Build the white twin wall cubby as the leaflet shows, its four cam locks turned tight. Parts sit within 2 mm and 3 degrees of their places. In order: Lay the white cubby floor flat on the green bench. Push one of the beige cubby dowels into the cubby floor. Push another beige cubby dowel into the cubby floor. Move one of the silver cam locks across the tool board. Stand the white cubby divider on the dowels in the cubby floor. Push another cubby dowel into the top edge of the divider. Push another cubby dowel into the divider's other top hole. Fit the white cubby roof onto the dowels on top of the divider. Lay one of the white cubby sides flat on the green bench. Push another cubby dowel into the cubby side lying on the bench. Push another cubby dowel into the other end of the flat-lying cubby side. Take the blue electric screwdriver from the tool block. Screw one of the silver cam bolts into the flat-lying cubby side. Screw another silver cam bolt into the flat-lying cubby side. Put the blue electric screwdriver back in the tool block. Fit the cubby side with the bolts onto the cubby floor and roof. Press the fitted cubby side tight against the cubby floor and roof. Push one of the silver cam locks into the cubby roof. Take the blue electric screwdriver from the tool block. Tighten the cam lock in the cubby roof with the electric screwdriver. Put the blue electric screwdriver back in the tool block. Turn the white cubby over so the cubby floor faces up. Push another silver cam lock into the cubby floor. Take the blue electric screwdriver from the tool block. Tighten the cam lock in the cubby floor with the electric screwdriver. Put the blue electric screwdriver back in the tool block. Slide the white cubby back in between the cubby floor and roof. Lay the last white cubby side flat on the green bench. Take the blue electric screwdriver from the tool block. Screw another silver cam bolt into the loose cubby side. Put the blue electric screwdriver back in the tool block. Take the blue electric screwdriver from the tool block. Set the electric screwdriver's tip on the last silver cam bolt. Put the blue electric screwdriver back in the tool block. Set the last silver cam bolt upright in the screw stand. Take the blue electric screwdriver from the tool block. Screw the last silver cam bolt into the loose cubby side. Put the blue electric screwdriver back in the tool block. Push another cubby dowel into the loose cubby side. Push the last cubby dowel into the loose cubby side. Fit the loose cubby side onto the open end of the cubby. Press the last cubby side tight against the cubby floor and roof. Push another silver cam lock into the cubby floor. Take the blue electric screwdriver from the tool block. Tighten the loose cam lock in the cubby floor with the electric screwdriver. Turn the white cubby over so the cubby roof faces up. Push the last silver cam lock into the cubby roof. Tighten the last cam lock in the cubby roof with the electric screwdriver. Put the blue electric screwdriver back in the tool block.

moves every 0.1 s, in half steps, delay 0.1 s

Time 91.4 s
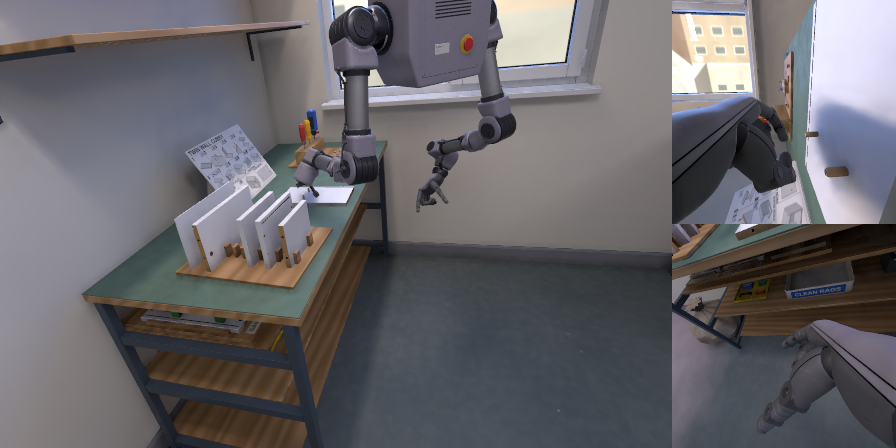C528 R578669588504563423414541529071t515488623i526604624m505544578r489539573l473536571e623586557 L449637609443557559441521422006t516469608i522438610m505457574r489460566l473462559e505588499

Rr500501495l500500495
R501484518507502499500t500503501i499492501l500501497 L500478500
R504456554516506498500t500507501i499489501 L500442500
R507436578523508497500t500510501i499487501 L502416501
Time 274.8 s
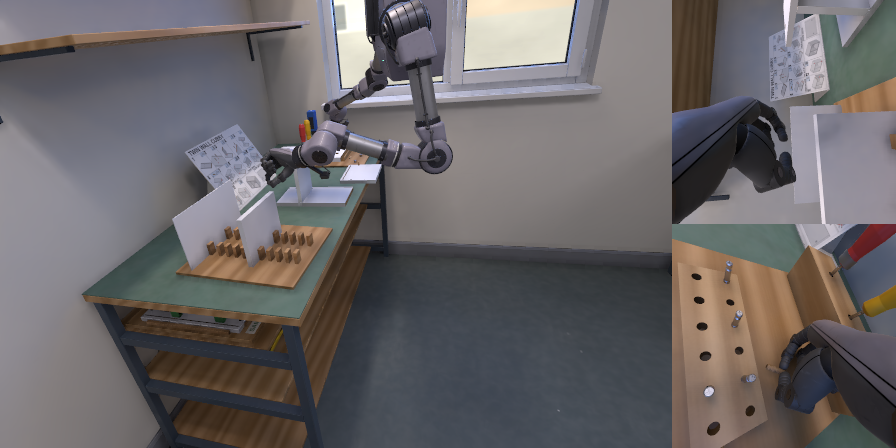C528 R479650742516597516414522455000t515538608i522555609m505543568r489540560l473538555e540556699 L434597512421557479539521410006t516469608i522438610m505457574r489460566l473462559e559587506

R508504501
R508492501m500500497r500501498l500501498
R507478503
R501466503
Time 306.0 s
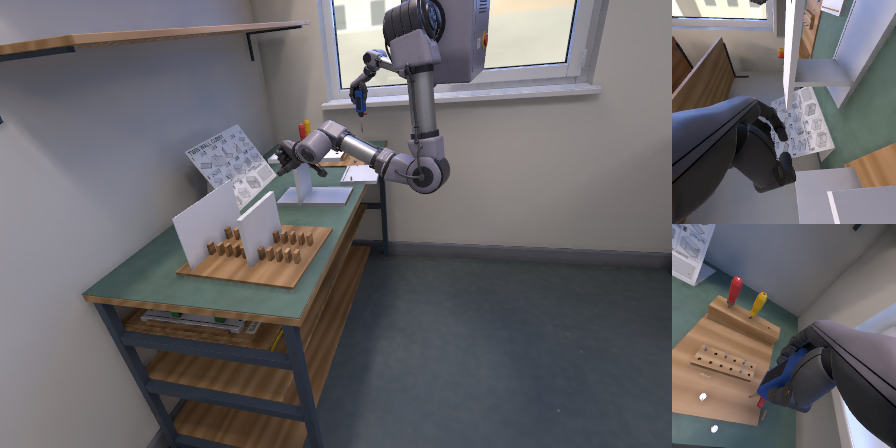C528 R524585732499600500413499550036t515519625i522569626m505569626r487568622l469563609e596552658 L442597537421557520491521403006t516469608i522438610m505457574r489460566l473462559e548588470

hold
hold
hold
hold
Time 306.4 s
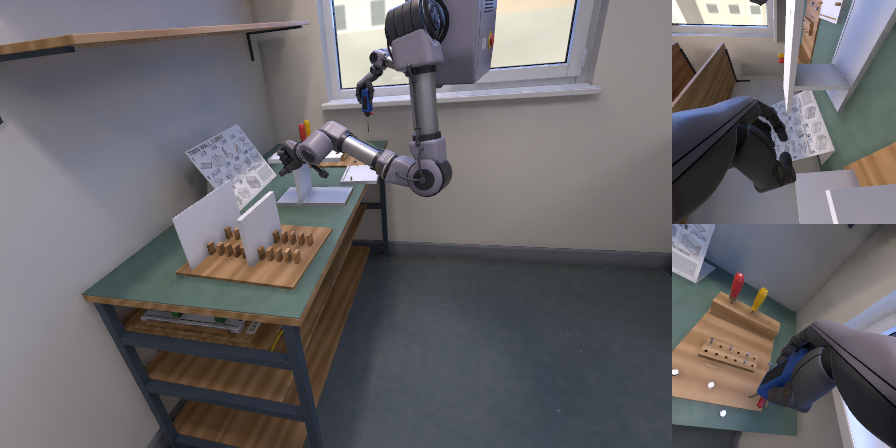C528 R527584731499600500414499550036t515519625i522569626m505569626r487568622l469563609e597552657 L443597537421557521489521403006t516469608i522438610m505457574r489460566l473462559e548587469

hold
hold
R494498498
R465500481500494500500
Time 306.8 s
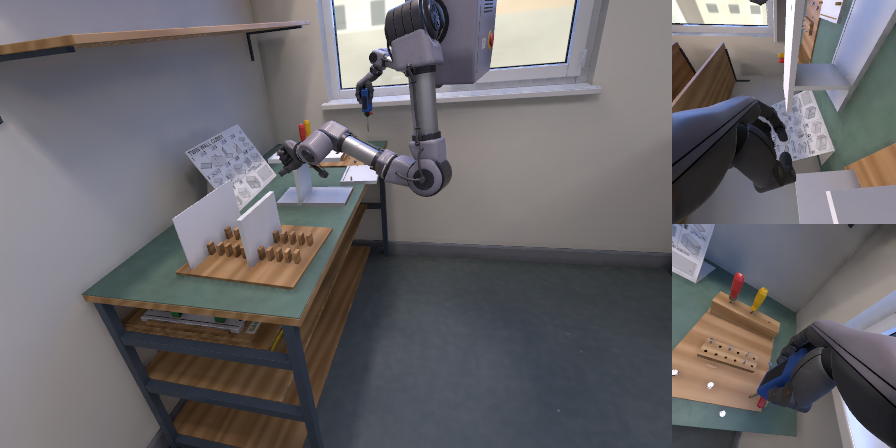C528 R527585731499600500414499550036t515519625i522569626m505569626r487568622l469563609e597553656 L443597537421557521489521403006t516469608i522438610m505457574r489460566l473462559e548587469

R434500462500488500500t504542484i498476492m500488496r500492497
R418500453501486498500
R416500452501486498500
R417500455501486498500
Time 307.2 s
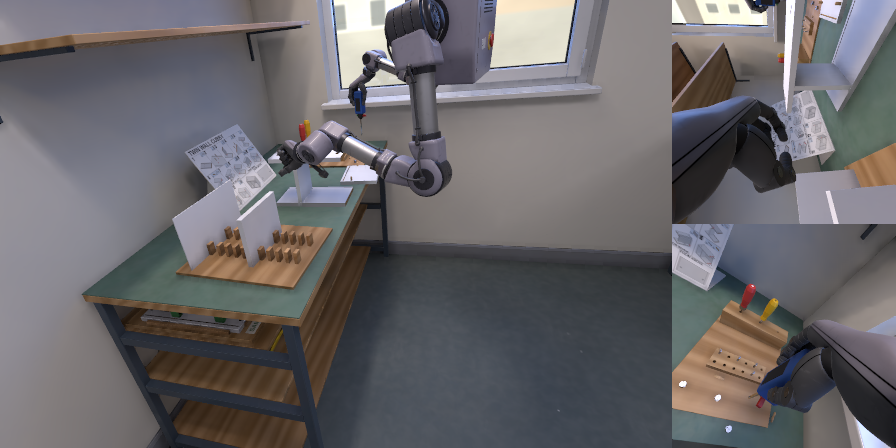C528 R513585722500600500410500543035t515519625i522569626m505569626r487567622l469563609e583557652 L443597537421557521489521403006t516469608i522438610m505457574r489460566l473462559e548588469

R419500456501486498500
R416500452500486500500
R416500452500486500500
R421502456501488498500
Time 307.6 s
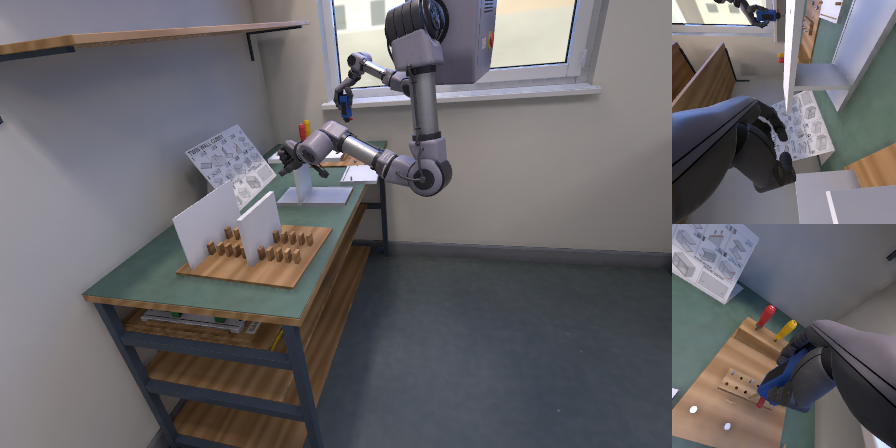C528 R495586712500600500406500534035t515519625i522569626m505569626r487567622l469563609e567558646 L443597537421557521489521403006t516469608i522438610m505457574r489460566l473462559e548588469

R428506459501488498500
R453516472500492500500
R479524489500496500500
R494520498
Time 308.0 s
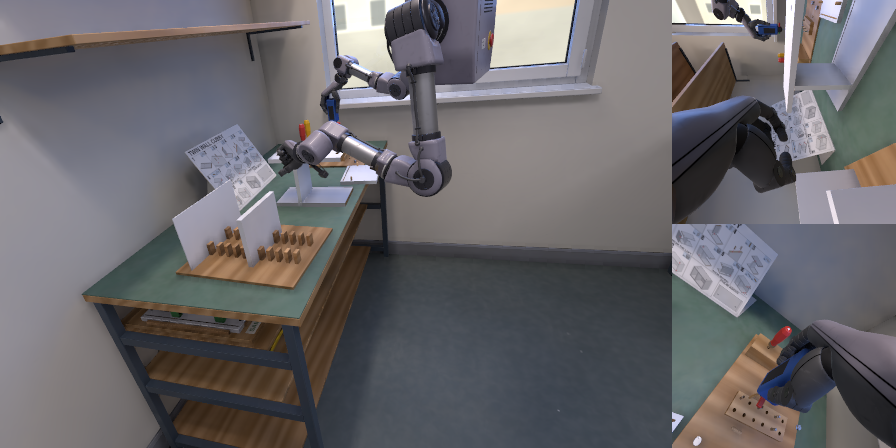C528 R483589705501600500404501527035t515519625i522569626m505569626r487567622l469563609e558558641 L443597537421557521489521403006t516469608i522438610m505457574r489460566l473462559e548588469

R498510499
Rt503541484i498477492r500494498
hold
R499498502
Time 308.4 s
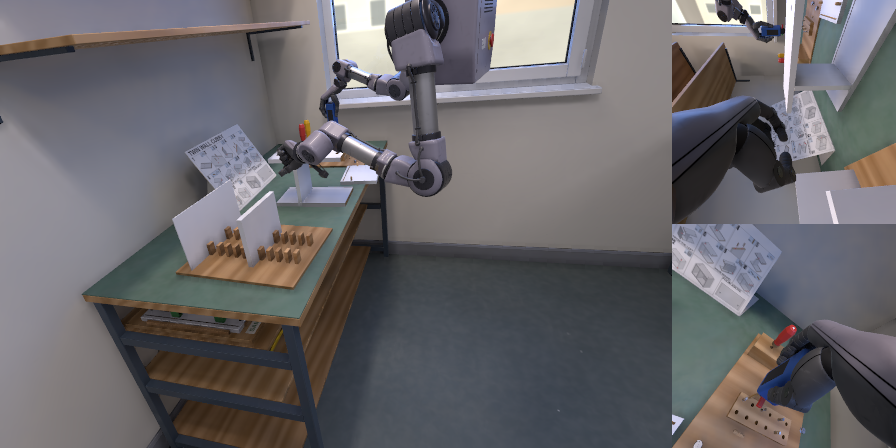C528 R483591704501600500404501527035t515520624i522569626m505570626r487568622l469563609e558558641 L443597537421557521489521403006t516469608i522438610m505457574r489460566l473462559e548587469

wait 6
R499496502
hold
hold
R499498502
hold
hold
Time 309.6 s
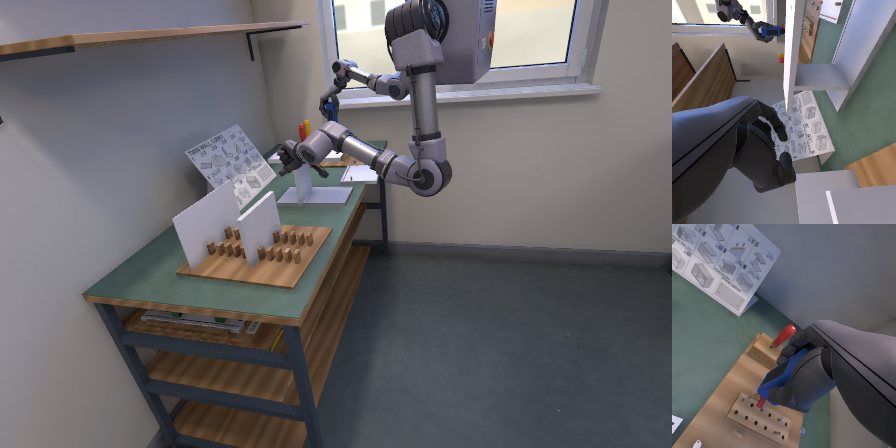C528 R482591705501600500404501527035t515520624i522569626m505570626r487568622l469563609e558558641 L443597537421557521489521403006t516469608i522438610m505457574r489460566l473462559e548587469

R497506501
R497514501
R498518499
R498516499
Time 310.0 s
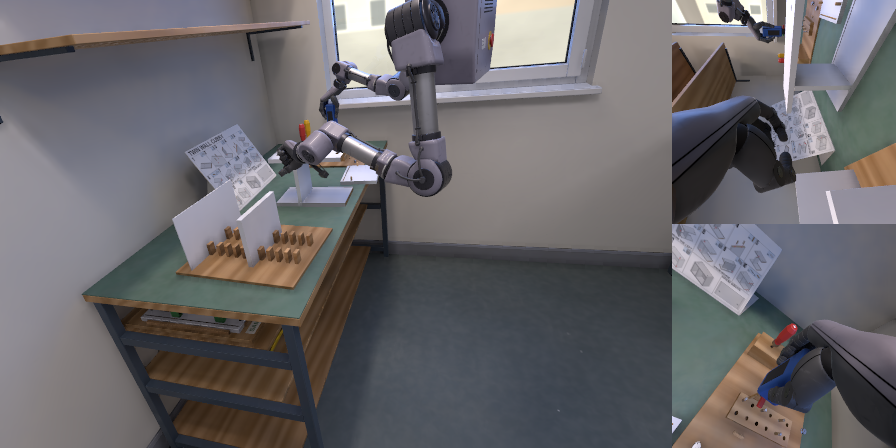C528 R482594705501600500404501527035t515520624i522569626m505570626r487568622l469563609e557558640 L443597537421557521489521403006t516469608i522438610m505457574r489460566l473462559e548587469

R497510501
R499504502
R499500502
R500500500
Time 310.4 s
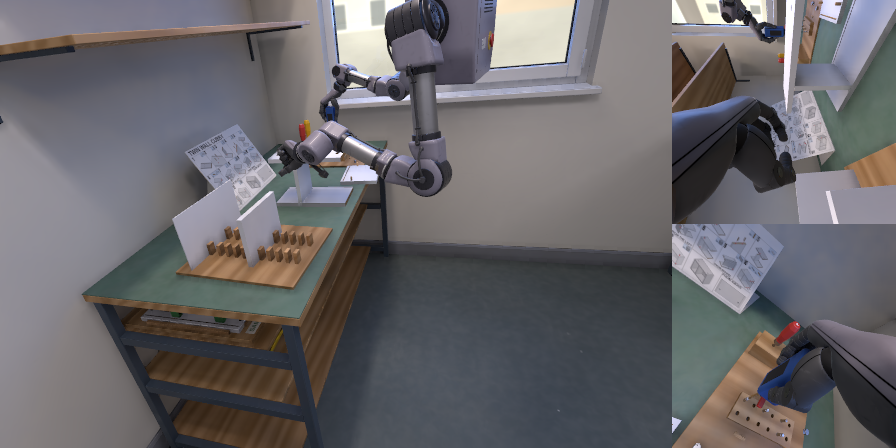C528 R482596705501600500404501527035t515520624i522569626m505570626r487568622l469563609e557558640 L443597537421557521489521403006t516469608i522438610m505457574r489460566l473462559e548587469

R500500500
R500502500
hold
R499500502
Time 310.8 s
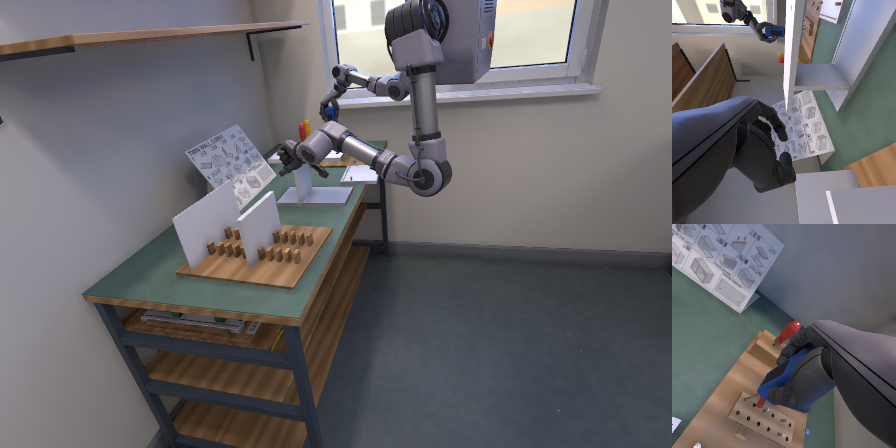C528 R482597705501600500404501527035t515520624i522569626m505570626r487568622l469563609e557558640 L443597537421557521489521403006t516469608i522438610m505457574r489460566l473462559e548587469

R497500501
R497500501
R500502500
hold
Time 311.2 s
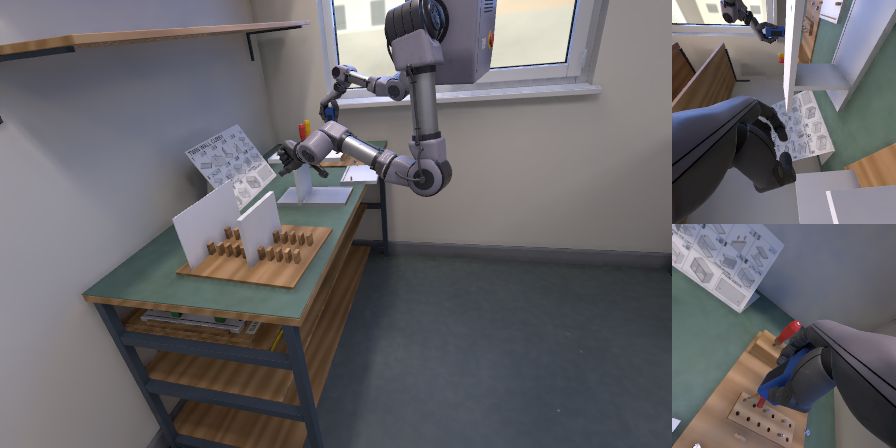C528 R482597705501600500404501527035t515520624i522569626m505570626r487568622l469563609e557558640 L443597537421557521489521403006t516469608i522438610m505457574r489460566l473462559e548587469

R500502500
R500502500
hold
Rt504541484m500487495r500494498
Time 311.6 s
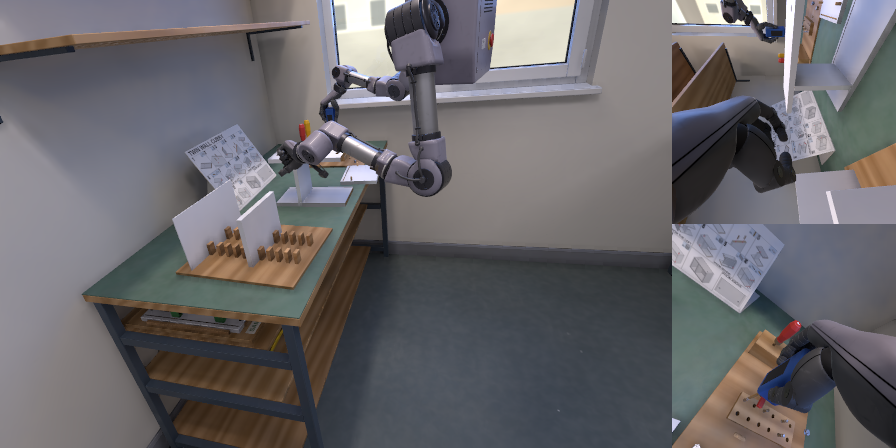C528 R482597705501600500404501527035t515520624i522569626m505570626r487568622l469563609e557558640 L443597537421557521489521403006t516469608i522438610m505457574r489460566l473462559e548587469

hold
hold
R500496500
R500490500
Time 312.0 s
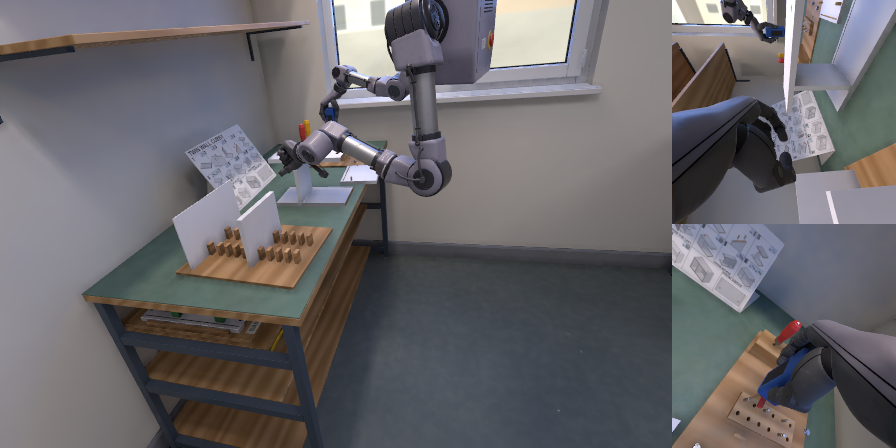C528 R482597705501600500404501527035t515520624i522569626m505570626r487568622l469563609e557558640 L443597537421557521489521403006t516469608i522438610m505457574r489460566l473462559e548587469

R500484500
R499480502
R499480502
R499478502
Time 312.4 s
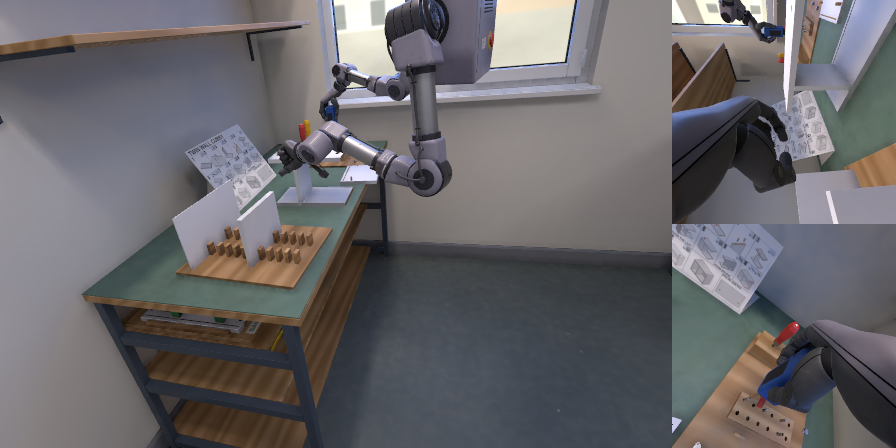C528 R482594705501600500404501527035t515520624i522569626m505570626r487568622l469563609e557558640 L443597537421557521489521403006t516469608i522438610m505457574r489460566l473462559e548588469

R500474500
R500472500
R499478502
R499488502
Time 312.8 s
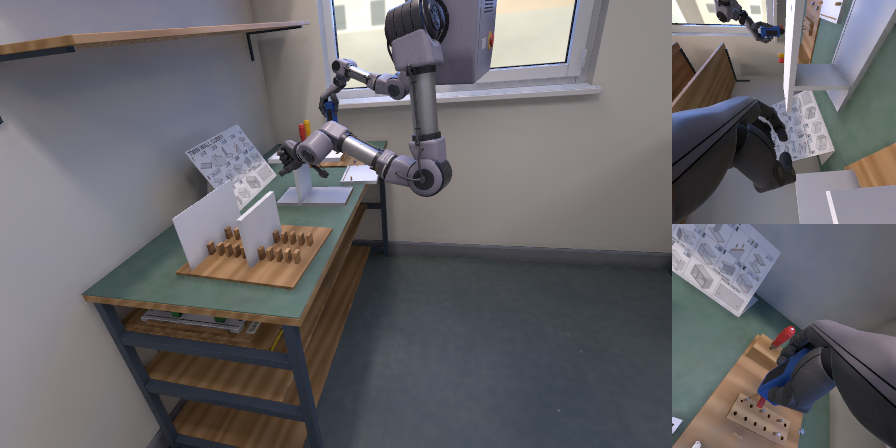C528 R482589705501600500404501527035t515520624i522569626m505570626r487568622l469563609e557557641 L443597537421557521489521403006t516469608i522438610m505457574r489460566l473462559e548587469

R500494500
hold
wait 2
Rt505541484r500495499
hold
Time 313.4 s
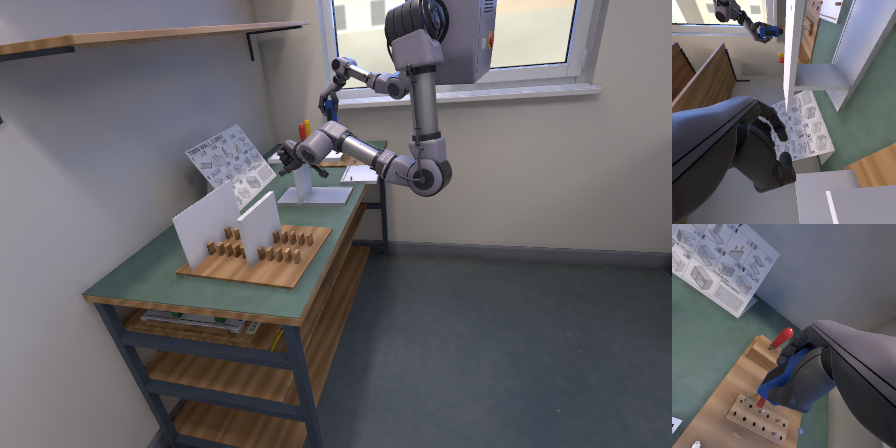C528 R482589705501600500404501527035t515520624i522569626m505570626r487568622l469563609e557557641 L443597537421557521489521403006t516469608i522438610m505457574r489460566l473462559e548587469

hold
R532498474500488500500
R563498446500474500500
R583500430500470500500
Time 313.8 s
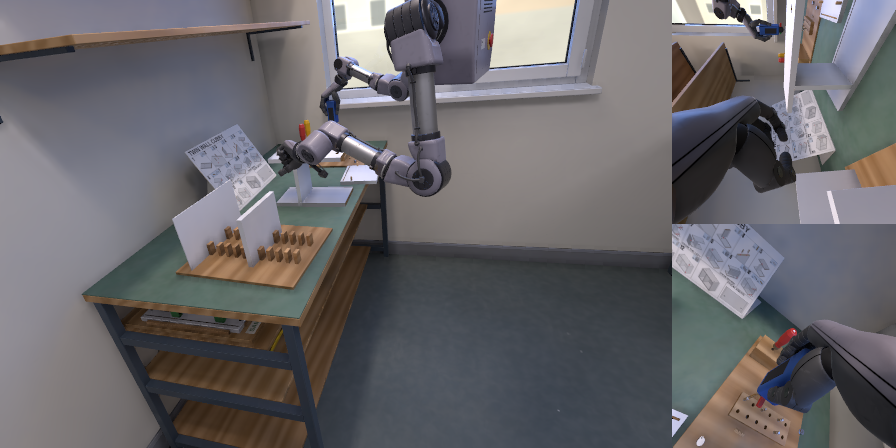C528 R488589699501600501402501518034t516520624i522569626m505570626r487568622l469563609e566562641 L443597537421557521489521403006t516469608i522438610m505457574r489460566l473462559e548587469

R578498433500470500500
R577496434499470502500
R579498435499470502500
R582500432500468500500
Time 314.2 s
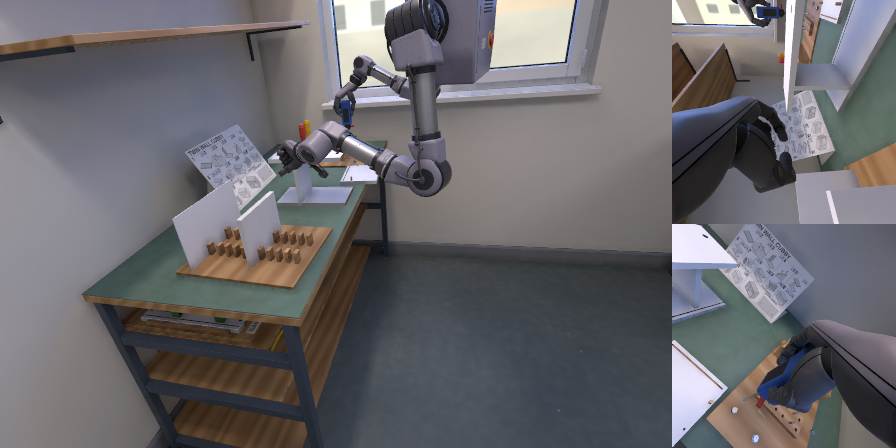C528 R505589685500600502400500496034t516520624i522569626m505570626r487568622l469563609e590568643 L443597537421557521489521403006t516469608i522438610m505457574r489460566l473462559e548587469

R578500433498468499500
R575500434498470499500
R567504443498474499500
R545516460498482499500
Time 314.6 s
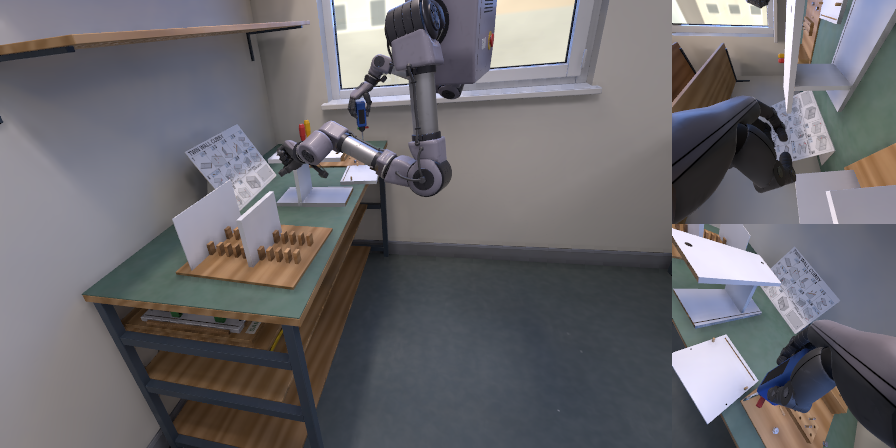C528 R521589672500600502403500475034t516520624i522569626m505570626r487568622l469563609e616560647 L443597537421557521489521403006t516469608i522438610m505457574r489460566l473462559e548587469

R520524482497492501500
R505522493
R503514499t503541484i498477492m500486495
hold
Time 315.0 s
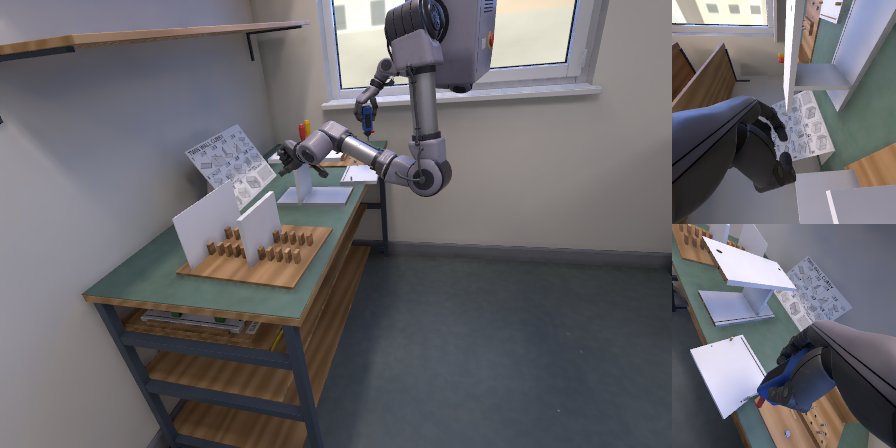C528 R524594669499600501404499472034t516520624i522569626m505570626r487568622l469563609e620559647 L443597537421557521489521403006t516469608i522438610m505457574r489460566l473462559e548587469

hold
hold
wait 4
R499504502500506500500
R497512501502514501500
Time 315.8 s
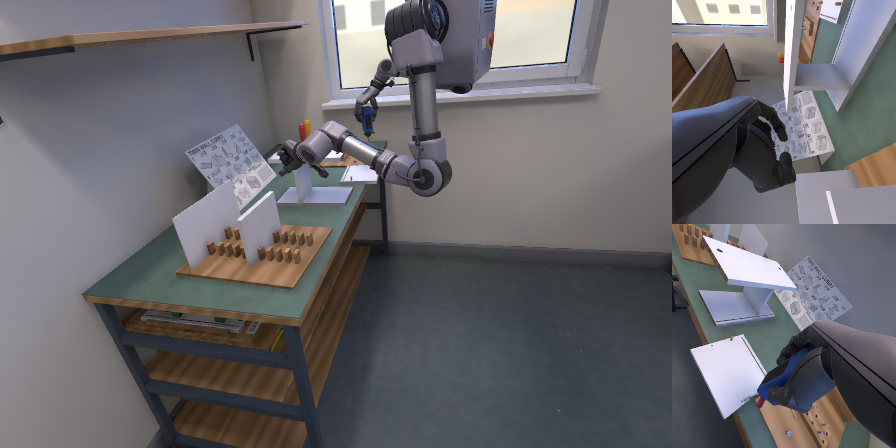C528 R524594669499600501404500472034t515520624i522569626m505570626r487568622l469563609e620560646 L443597537421557521489521403006t516469608i522438610m505457574r489460566l473462559e548587469

R497514501502518501500
R498512499500516500500
R499506502500510500500
R499502502500506500500
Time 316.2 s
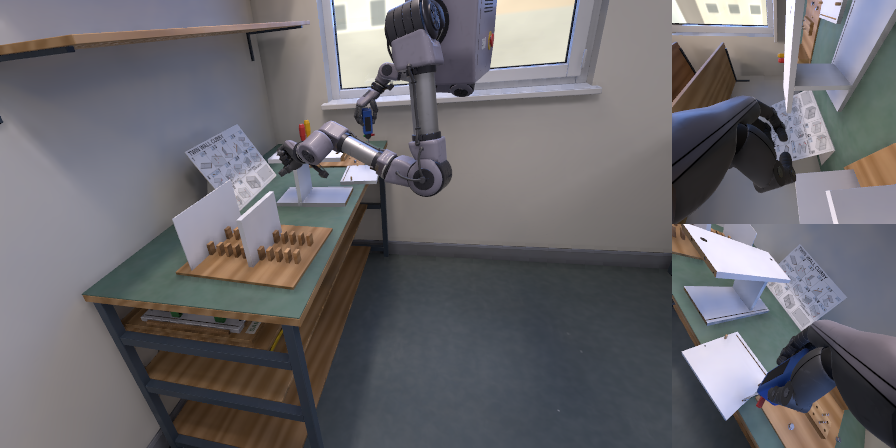C528 R523597670499600501401500483034t515520624i522569626m505570626r487568622l469563609e621563643 L443597537421557521489521403006t516469608i522438610m505457574r489460566l473462559e548587469

hold
hold
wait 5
R500500500
hold
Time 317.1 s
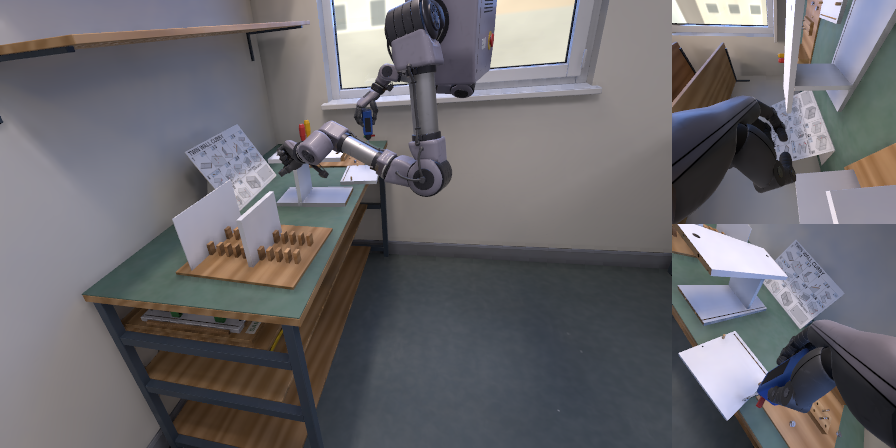C528 R523598670499600501401499485034t515520624i522569626m505570626r487568622l469563609e621563643 L443597537421557521489521403006t516469608i522438610m505457574r489460566l473462559e548587469

R499500502
R499500502
R497502501
R500502500
